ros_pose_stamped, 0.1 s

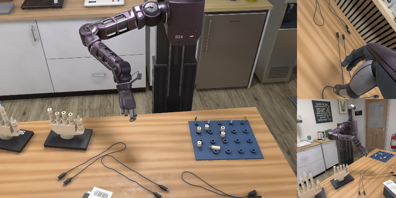R 481 -292 1029, -1 -3 -100, 98 22 -1, 36, tips 12 15 104, 20 64 105, 6 63 105, -8 34 55, -18 33 49. Base. Camera 1409 -302 1877, -77 7 -63, 9 100 0
pose: {position: {x: 0.4808, y: -0.2921, z: 1.0292}, orientation: {x: 0.626, y: 0.780, z: -0.012, w: 0.006}}
gripper: {position: 0.0363}
thumb: {thumb_x: 0.0125, thumb_y: 0.0145, thumb_z: 0.1045}
index: {index_x: 0.0200, index_y: 0.0636, index_z: 0.1054}
middle: {middle_x: 0.0056, middle_y: 0.0633, middle_z: 0.1050}
ring: {ring_x: -0.0081, ring_y: 0.0337, ring_z: 0.0555}
little: {little_x: -0.0182, little_y: 0.0326, little_z: 0.0494}
base: {forward: 0.0000, left: 0.0000, turn_left: 0.000}

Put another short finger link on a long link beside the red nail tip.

pose: {position: {x: 0.4761, y: -0.2322, z: 1.0087}, orientation: {x: 0.588, y: 0.809, z: -0.006, w: 0.007}}
gripper: {position: 0.0362}
thumb: {thumb_x: 0.0126, thumb_y: 0.0146, thumb_z: 0.1045}
index: {index_x: 0.0200, index_y: 0.0641, index_z: 0.1056}
middle: {middle_x: 0.0056, middle_y: 0.0634, middle_z: 0.1050}
ring: {ring_x: -0.0081, ring_y: 0.0336, ring_z: 0.0550}
little: {little_x: -0.0180, little_y: 0.0327, little_z: 0.0492}
